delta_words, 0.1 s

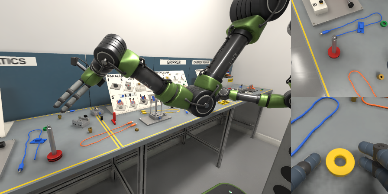R 427 365 1025, -34 55 76, 85 -17 50, 51, tips 0 -34 145, 12 33 147, -12 33 147. L -259 148 444, -69 72 -7, -10 0 100, 126, tips 0 75 145, 12 -74 147, -12 -74 147. Base. Camera 388, 1 29 96, 100 -3 0

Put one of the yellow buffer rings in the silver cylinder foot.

R left 1 down 5 away 3 tipaway 0t500500500i500500500m500500500 L right 0
